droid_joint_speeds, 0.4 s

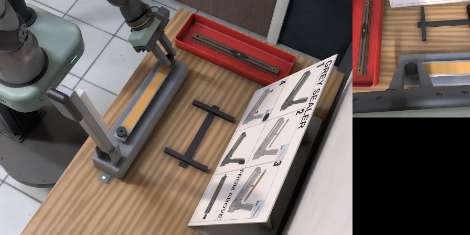R joints 72 11 100 129 -51 30 -117, 475 130 101, 55 3 -84, 4 -100 0, 24. Torso joints 347. Camera 838 -514 1097, -23 43 -87, 88 47 0

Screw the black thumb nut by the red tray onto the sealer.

[-0.30, -0.21, -0.33, -0.02, 0.12, -0.02, 0.20, 1.00, -0.002]
